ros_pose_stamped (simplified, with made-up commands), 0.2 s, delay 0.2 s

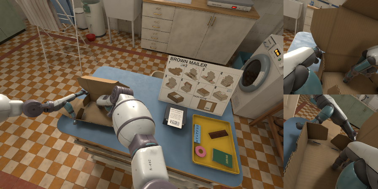R 786 -10 21, 0 0 -100, 25 97 0, 69, tips 21 -2 153, 21 119 154, 8 54 93. L 759 119 29, 7 -76 -65, -100 -9 -1, 119, tips 23 43 131, 30 -161 130, 6 -161 131. Base. Camera 443 -298 730, 60 14 -79, 28 -96 5
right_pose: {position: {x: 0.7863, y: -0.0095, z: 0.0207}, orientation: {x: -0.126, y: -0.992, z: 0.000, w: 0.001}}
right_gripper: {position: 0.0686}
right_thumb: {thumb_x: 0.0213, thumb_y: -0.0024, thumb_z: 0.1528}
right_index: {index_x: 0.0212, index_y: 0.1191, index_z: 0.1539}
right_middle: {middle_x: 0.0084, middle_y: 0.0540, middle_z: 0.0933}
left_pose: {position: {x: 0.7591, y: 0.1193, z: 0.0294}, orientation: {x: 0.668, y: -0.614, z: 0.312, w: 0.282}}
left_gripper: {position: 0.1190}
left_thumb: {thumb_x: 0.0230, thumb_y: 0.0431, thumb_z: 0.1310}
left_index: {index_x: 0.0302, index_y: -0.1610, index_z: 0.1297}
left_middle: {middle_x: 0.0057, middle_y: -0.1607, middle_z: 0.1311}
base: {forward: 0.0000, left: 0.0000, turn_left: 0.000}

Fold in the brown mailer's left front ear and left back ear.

right_pose: {position: {x: 0.7844, y: -0.0077, z: 0.0043}, orientation: {x: -0.128, y: -0.992, z: 0.002, w: 0.003}}
right_gripper: {position: 0.0535}
right_thumb: {thumb_x: 0.0243, thumb_y: 0.0115, thumb_z: 0.1547}
right_index: {index_x: 0.0213, index_y: 0.1172, index_z: 0.1547}
right_middle: {middle_x: 0.0084, middle_y: 0.0540, middle_z: 0.0934}
left_pose: {position: {x: 0.7618, y: 0.1225, z: 0.0262}, orientation: {x: 0.674, y: -0.608, z: 0.312, w: 0.283}}
left_thumb: {thumb_x: 0.0270, thumb_y: 0.0441, thumb_z: 0.1290}
left_index: {index_x: 0.0297, index_y: -0.1583, index_z: 0.1309}
left_middle: {middle_x: 0.0058, middle_y: -0.1607, middle_z: 0.1311}
base: {forward: -0.0001, left: 0.0000, turn_left: 0.000}
